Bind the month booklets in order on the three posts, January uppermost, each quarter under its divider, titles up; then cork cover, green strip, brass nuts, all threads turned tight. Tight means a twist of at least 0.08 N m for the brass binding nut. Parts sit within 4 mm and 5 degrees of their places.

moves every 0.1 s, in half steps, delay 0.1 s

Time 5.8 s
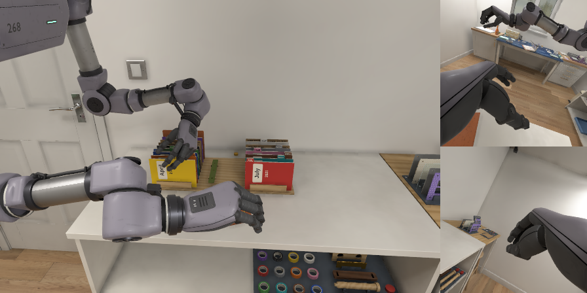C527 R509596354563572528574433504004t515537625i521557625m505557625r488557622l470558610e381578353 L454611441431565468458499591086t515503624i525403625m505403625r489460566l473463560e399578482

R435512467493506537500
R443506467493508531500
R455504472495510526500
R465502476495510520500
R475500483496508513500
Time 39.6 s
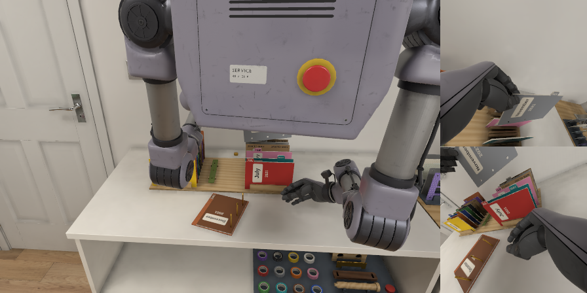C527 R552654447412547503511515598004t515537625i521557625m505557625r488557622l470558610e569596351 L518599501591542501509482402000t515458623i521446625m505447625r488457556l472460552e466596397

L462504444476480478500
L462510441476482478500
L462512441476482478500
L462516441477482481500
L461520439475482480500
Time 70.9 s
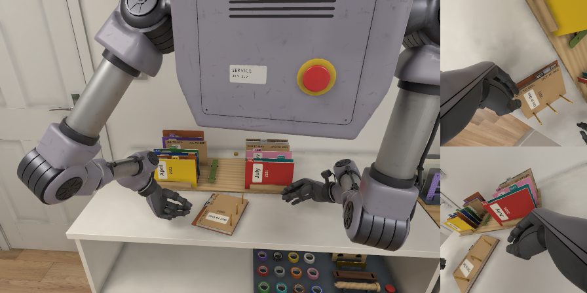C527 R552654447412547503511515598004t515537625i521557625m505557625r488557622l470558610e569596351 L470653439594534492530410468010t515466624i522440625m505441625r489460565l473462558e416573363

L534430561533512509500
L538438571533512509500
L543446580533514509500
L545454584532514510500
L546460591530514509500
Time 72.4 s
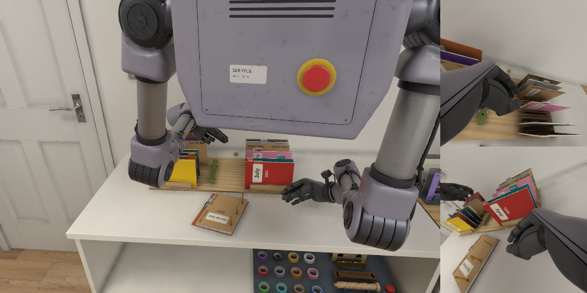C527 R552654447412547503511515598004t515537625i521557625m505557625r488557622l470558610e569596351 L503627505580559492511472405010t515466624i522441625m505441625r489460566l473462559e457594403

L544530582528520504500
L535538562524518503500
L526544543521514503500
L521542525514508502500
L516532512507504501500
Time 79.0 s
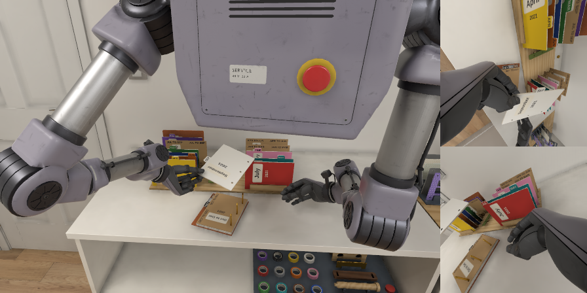C527 R552654447412547503511515598004t515537625i521557625m505557625r488557622l470558610e569596351 L480630443591507542519406473000t515459624i521447625m505448625r488457556l472460551e421567345

L483572465478486488500
L489564479484490491500
L494552489490496496500
L498536496
L500524497
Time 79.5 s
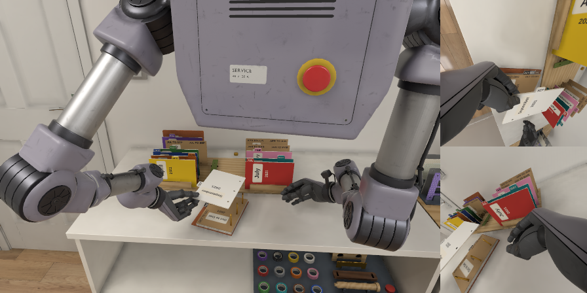C527 R552654447412547503511515598004t515537625i521557625m505557625r488557622l470558610e569596351 L477647437587506549513401489000t515459624i521447625m505448625r488457556l472460551e424569345

L500514500500500500500
hold
hold
hold
L504508498
L507516498500500497500
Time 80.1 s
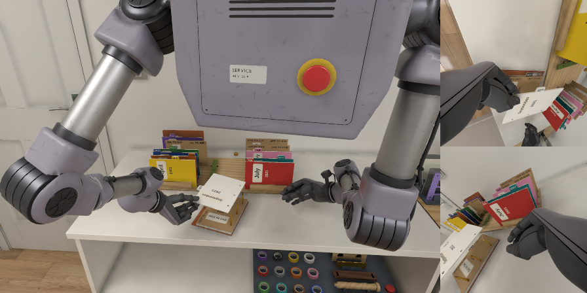C527 R552654447412547503511515598004t515537625i521557625m505557625r488557622l470558610e569596351 L477649437587506549513401489000t515459624i521447625m505448625r488457556l472460551e426571345

L510518498
L507518498500502497500
L506518497
L503518497
L503518500
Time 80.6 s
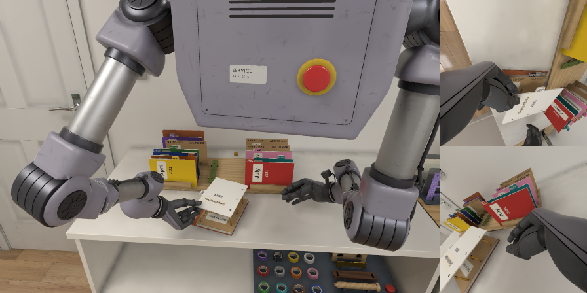C527 R552654447412547503511515598004t515537625i521557625m505557625r488557622l470558610e569596351 L479654436587505549511401489000t515459624i521447625m505448625r488457556l472460551e429574347

L500516500
L500516500
L500520500501500501500
L501516501505500507500
L500510500505500513500
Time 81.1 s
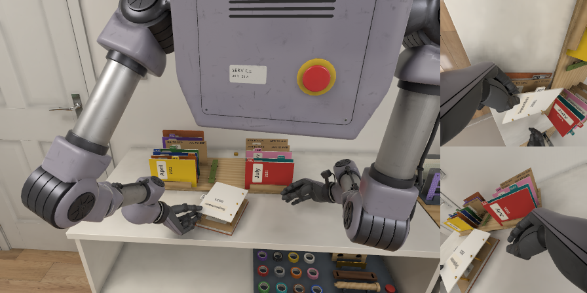C527 R552654447412547503511515598004t515537625i521557625m505557625r488557622l470558610e569596351 L479659436587505549511401489000t515459624i521447625m505448625r488457556l472460551e431576348

hold
L501500499502500504500
hold
L500500500
Lt504475488i499514494m500513493
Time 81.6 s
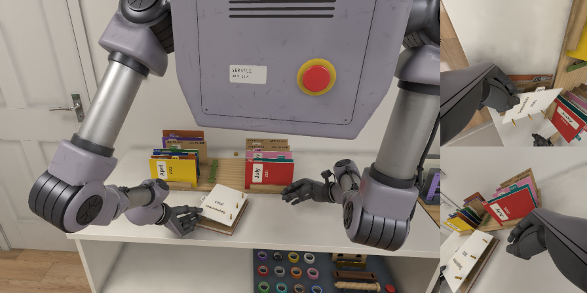C527 R552654447412547503511515598004t515537625i521557625m505557625r488557622l470558610e569596351 L479660436587509549518403487000t515459624i521447625m505448625r488457556l472460551e434577347

L500500500503498506500t501491497i500505498m500504498
L503500500506500511500t500501500i500499500m500499500
L506500497506500511500
L504500498508500512500i500499500m500499500
L504500498508500512500t500500499m500499500
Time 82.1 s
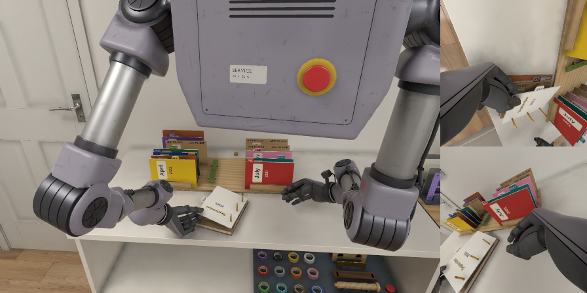C527 R552654447412547503511515598004t515537625i521557625m505557625r488557622l470558610e569596351 L479661436586513549524404484001t515461624i521445626m505447625r488457556l472460551e438577344

L501500499506498511500t500502500i500498500m500497500
L490500493505498507500t500503499i500497499m500496499
L478500485t500503500i500497499m500497499
L465498479t500501500m500499500
L459492479500502503500
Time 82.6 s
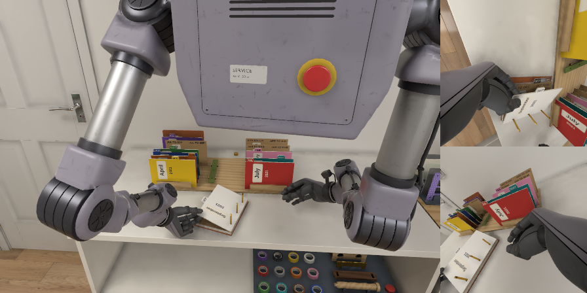C527 R552654447412547503511515598004t515537625i521557625m505557625r488557622l470558610e569596351 L477661434585517550531407479007t515464624i521441625m505443624r488457556l472460551e437575341

L465472487502508507500
L472454501505514513500m500499500r500502505l500501504
L473444521509520519500t500501500r500501505l501503505
L469442537511524524500i500500501r500500506l501502506
L464444551511524524500m500499501r500501506l500501505
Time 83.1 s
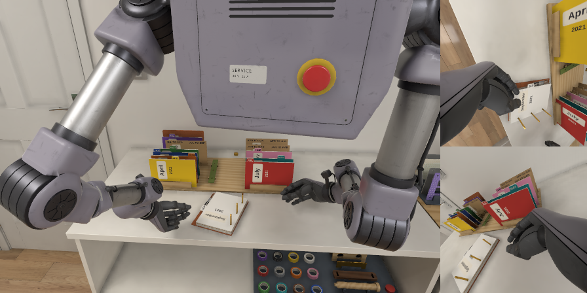C527 R552654447412547503511515598004t515537625i521557625m505557625r488557622l470558610e569596351 L468651434588526541539413471008t515464624i522441625m505442625r488459560l473462555e423566342

L463450558511524524500
L465456565511524524500t500500501l500500502
L463460569511524524500r500500502l500500501
L462462574511526524500r500500501
L462464574511524524500
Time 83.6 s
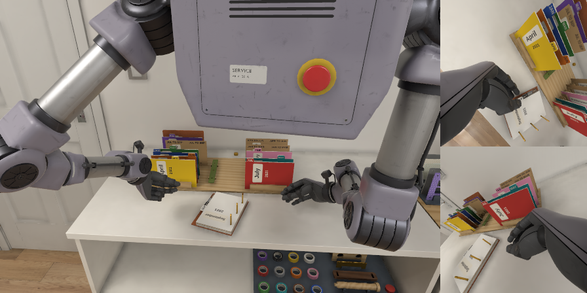C527 R552654447412547503511515598004t515537625i521557625m505557625r488557622l470558610e569596351 L458640448588541525548425454009t515465625i521441626m505441626r489460565l473462559e408560356

L461466578512524525500
L461470581510524525500
L462472582510526525500
L463474585512526525500
L462476582511524524500
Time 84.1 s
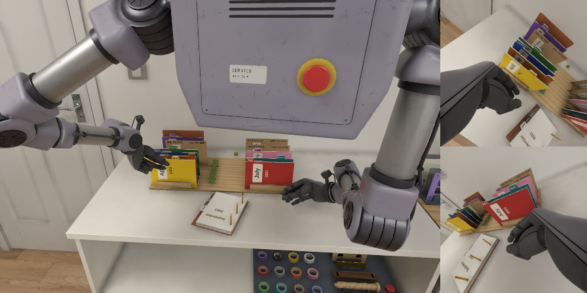C527 R552654447412547503511515598004t515537625i521557625m505557625r488557622l470558610e569596351 L447632469580560509550442436009t515465625i521441626m505441626r489460566l473462559e396552379

L464478581510524525500
L464482584511524526500
L467484583511524524500
L471486582511524524500
L470488583511524526500
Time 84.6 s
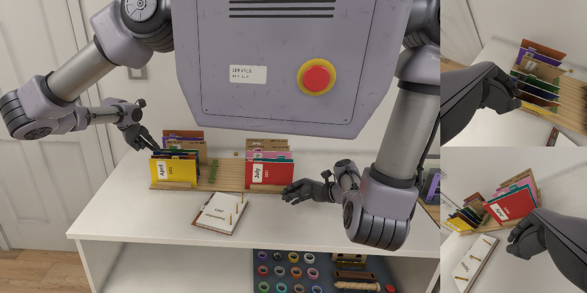C527 R552654447412547503511515598004t515537625i521557625m505557625r488557622l470558610e569596351 L437627491565576498544460420009t515465625i521441626m505441626r489460566l473462559e399558394

L471492579511524526500
L474494579510526525500
L474496579510524525500
L476500579511524526500
L478504575512526528500
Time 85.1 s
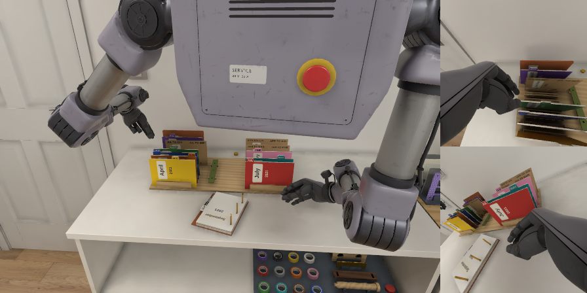C527 R552654447412547503511515598004t515537625i521557625m505557625r488557622l470558610e569596351 L428625513545589493531477408009t515465625i521441626m505441626r489460566l473462559e413570411

L482508570511526526500
L484514567511524526500
L490518561511524526500
L495526555512526528500
L501532547512524525500
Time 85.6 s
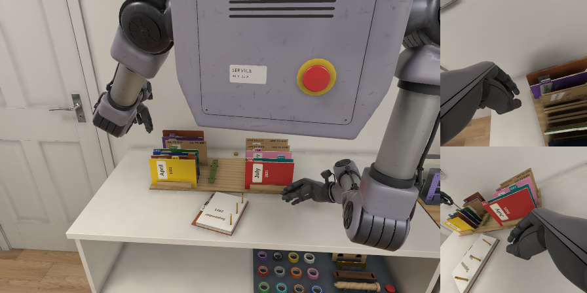C527 R552654447412547503511515598004t515537625i521557625m505557625r488557622l470558610e569596351 L422627532521598494511491401009t515465625i521441626m505441626r489460566l473462559e430573431

L508538532509520522500
L515540519508518521500
L517536508506512514500
L517526502505506507500
L510514501502502504500
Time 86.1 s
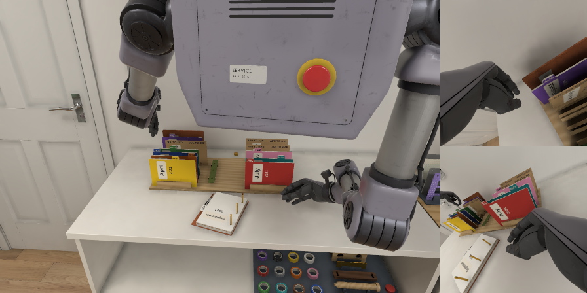C527 R552654447412547503511515598004t515537625i521557625m505557625r488557622l470558610e569596351 L425637541502600499493499400009t515465625i521441626m505441626r489460566l473462559e441572440

hold
L500500500501500501500
hold
hold
L508500500
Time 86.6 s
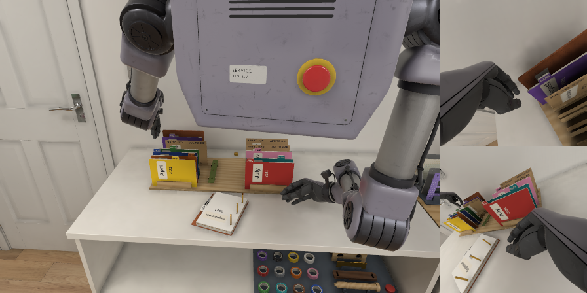C527 R552654447412547503511515598004t515537625i521557625m505557625r488557622l470558610e569596351 L426639541500600500492500400009t515465625i521441626m505441626r489460566l473462559e442573440

L517502499
L523506499500502500500
L523506499
L527506497
L531508496
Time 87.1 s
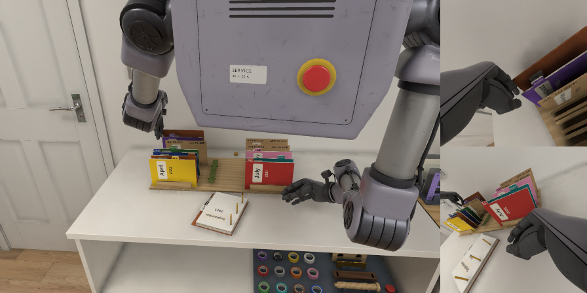C527 R552654447412547503511515598004t515537625i521557625m505557625r488557622l470558610e569596351 L431640540500600501491501400009t515465625i521441626m505441626r489460566l473462559e445575439

L528506496
L524506498
L513504498
L504502498501500499500
hold
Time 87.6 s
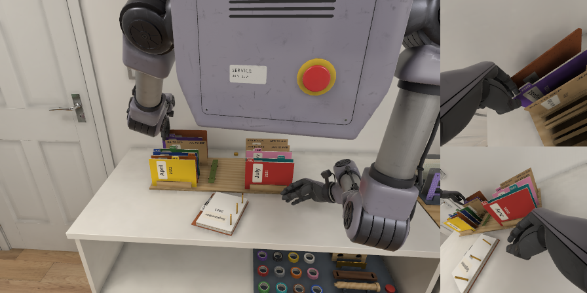C527 R552654447412547503511515598004t515537625i521557625m505557625r488557622l470558610e569596351 L436641540500600501491501400009t515465625i521441626m505441626r489460566l473462559e447577437

L500500500
Lt500497500i500503500m500502500
Lt500494500i499506500m500506500
Lt500494500
Lt500494499i499506499m500506499
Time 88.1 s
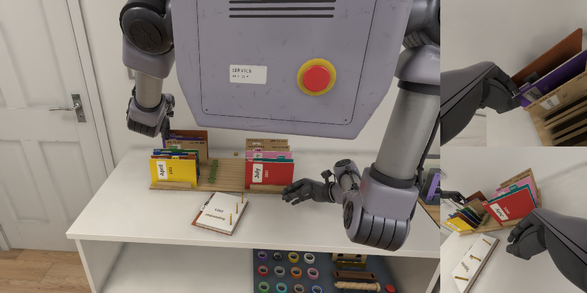C527 R552654447412547503511515598004t515537625i521557625m505557625r488557622l470558610e569596351 L436641540501600501491501400002t515462625i521445626m505444626r489460566l473462559e447577437

Lt501491497i500505498m500504498
Lt503478490i499511495m500509494r500500497l500500498
L500498500t505466482i499517492m500515491
L500490500t505465481i499518491m500516490r500500497l500500497
L500480500i498519491r500500497
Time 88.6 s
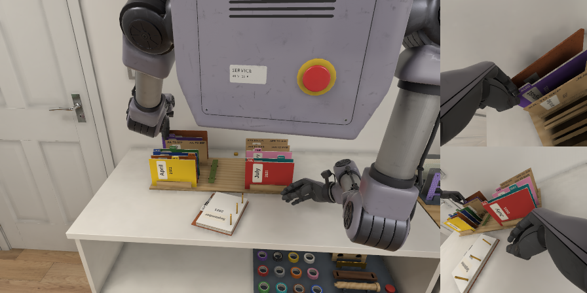C527 R552654447412547503511515598004t515537625i521557625m505557625r488557622l470558610e569596351 L437641540501600501491501400000t515459624i521447625m505446625r489460564l473462558e447577437

L500460500r500500497l500500498
L500438500l500500498
L497416500r500500497l500500498
L499402501
L499396501r500499497l500499498
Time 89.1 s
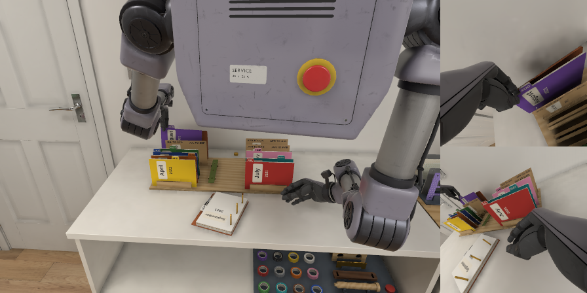C527 R552654447412547503511515598004t515537625i521557625m505557625r488557622l470558610e569596351 L436624540500600502491502400000t514458624i521447625m505447625r489460559l473462554e441577434

L501398499497500497500
L502416491488494492500
L502438483480486487500r500499499l500499498
L509458470474482484500
L512478457472482483500
